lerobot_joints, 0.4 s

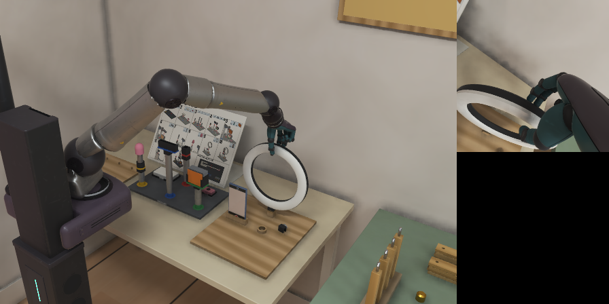R joints 67 48 47 75 -16 37 -31, 589 -332 1031, 0 0 -100, 100 2 0, 39, tips 15 19 124, 24 74 125, 6 74 126, -10 40 66, -22 40 59. Torso joints 704. Base. Camera -679 -1016 1781, 72 50 -47, 58 -81 2
{"j1.pos": 67.4, "j2.pos": 48.4, "j3.pos": 47.4, "j4.pos": 75.4, "j5.pos": -16.3, "j6.pos": 37.2, "j7.pos": -31.5, "grip.pos": 41, "thumb_x.pos": 15.1, "thumb_y.pos": 19.5, "thumb_z.pos": 123.9, "index_x.pos": 23.6, "index_y.pos": 74.3, "index_z.pos": 125.1, "middle_x.pos": 6.5, "middle_y.pos": 73.6, "middle_z.pos": 125.8, "ring_x.pos": -10.0, "ring_y.pos": 40.2, "ring_z.pos": 66.4, "little_x.pos": -21.7, "little_y.pos": 39.5, "little_z.pos": 59.2, "t1.pos": 703.6, "forward.pos": 0.0, "left.pos": 0.0, "turn_left.pos": 0.0}

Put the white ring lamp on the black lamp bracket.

{"j1.pos": 67.4, "j2.pos": 48.3, "j3.pos": 47.4, "j4.pos": 75.4, "j5.pos": -16.3, "j6.pos": 37.2, "j7.pos": -31.5, "grip.pos": 27, "thumb_x.pos": 15.2, "thumb_y.pos": 25.9, "thumb_z.pos": 123.9, "index_x.pos": 23.6, "index_y.pos": 67.4, "index_z.pos": 125.1, "middle_x.pos": 6.5, "middle_y.pos": 64.2, "middle_z.pos": 125.1, "ring_x.pos": -10.0, "ring_y.pos": 40.3, "ring_z.pos": 66.6, "little_x.pos": -21.7, "little_y.pos": 39.7, "little_z.pos": 59.2, "t1.pos": 703.6, "forward.pos": 0.1, "left.pos": 0.0, "turn_left.pos": 0.0}
